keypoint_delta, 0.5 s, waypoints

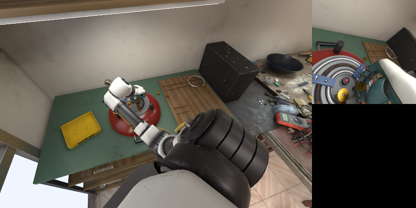R -115 587 507, 0 100 -1, 49 0 87, 17, tips 16 30 124, 23 62 125, 6 63 125, -10 40 62, -21 40 56. Base. Head -51 51. Camera 732, 0 78 63, 100 0 0

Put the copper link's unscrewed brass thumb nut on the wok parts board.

R501500500529499514470499487t500516495i499492497m500494497r500501495l500501497 B500500500
